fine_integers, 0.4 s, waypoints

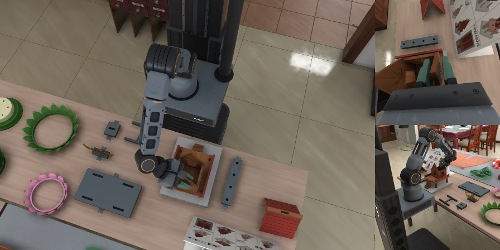R 501 171 899, -3 77 -64, 100 3 0, 24. Base. Camera 824 280 2065, -42 -14 -90, -31 95 0
50070,17124,89917,-16703,-17209,-7780,2362,0,0,0

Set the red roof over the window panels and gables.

50094,16437,93236,-16698,-17233,-7806,2362,8,0,2
